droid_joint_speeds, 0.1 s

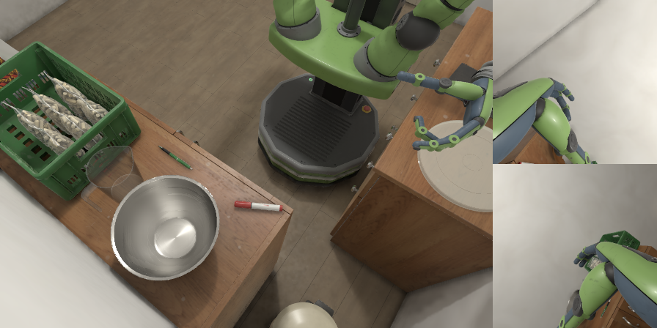R joints -15 -42 -16 141 -31 -5 90, 442 -301 1242, 71 71 -3, 70 -71 -4, 118, tips 15 -28 141, 23 110 144, 6 110 144. L joints 19 -10 -1 119 102 34 -37, 597 338 1235, 60 -80 -2, -79 -60 9, 96, tips 15 28 141, 18 -110 144, 4 -55 124. Torso joints 346. Camera 1039 326 1696, -37 -29 -88, -60 80 -1

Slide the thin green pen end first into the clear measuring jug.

[0.00, 0.00, 0.00, 0.00, 0.00, 0.00, 0.00, 0.00, 0.000, 0.000, 0.000, 0.000, 0.000, 0.000, 0.000, 0.000, 0.000, 0.00, 0.00, 0.00, 0.00, 0.00, 0.00, 0.00, 0.28, 0.000, 0.000, 0.000, 0.000, 0.000, 0.000, 0.000, 0.000, 0.000, 0.000]
